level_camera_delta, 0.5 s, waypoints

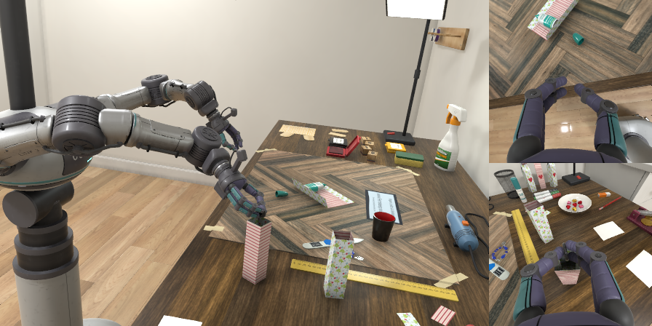R 47 325 656, 65 45 -61, -67 -6 -74, 1, tips 0 -12 96, 8 0 96, -8 1 96. L 2 345 1081, 64 76 -10, -43 24 -87, 8, tips 0 10 96, 8 -9 97, -8 -9 97. Camera 1226, 3 34 94, 100 -7 0

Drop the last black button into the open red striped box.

R500502500500500500504t500499500i500502500m500502500 L500500500t500500500i500500500m500500500
